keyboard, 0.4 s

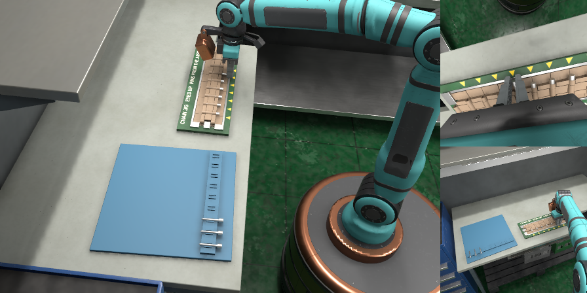R 75 865 1128, 1 100 0, -11 0 -99, 9. Camera 896, 4 73 68, 100 -5 0

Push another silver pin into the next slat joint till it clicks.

> a10 w2 x9
